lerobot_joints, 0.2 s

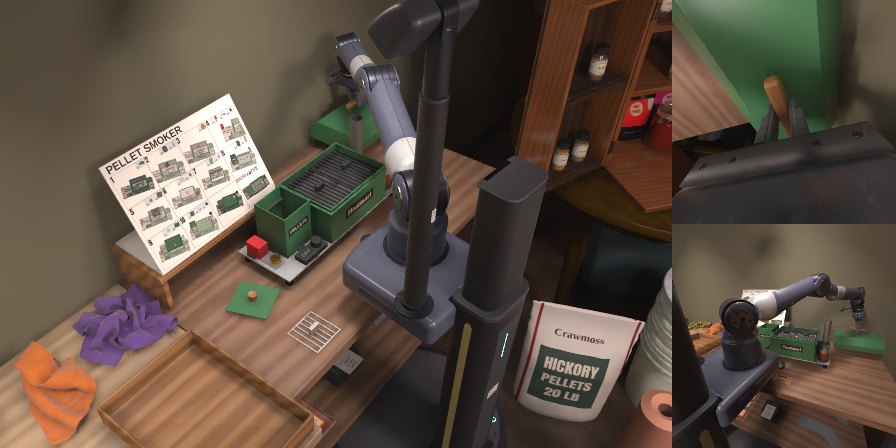R joints 32 80 13 -10 79 -127, 653 -407 158, 3 -21 -98, 99 12 0, 18. Torso joints 580. Base. Camera -630 959 1278, 53 -52 -66, -71 -70 -1
{"j1.pos": 31.6, "j2.pos": 80.4, "j3.pos": 12.7, "j4.pos": -9.6, "j5.pos": 79.4, "j6.pos": -127.5, "grip.pos": 16, "t1.pos": 580.0, "forward.pos": 0.0, "left.pos": 0.0, "turn_left.pos": 0.0}

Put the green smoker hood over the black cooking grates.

{"j1.pos": 31.5, "j2.pos": 76.0, "j3.pos": 12.2, "j4.pos": -9.5, "j5.pos": 84.1, "j6.pos": -128.2, "grip.pos": 0, "t1.pos": 580.1, "forward.pos": 0.0, "left.pos": 0.0, "turn_left.pos": 0.0}
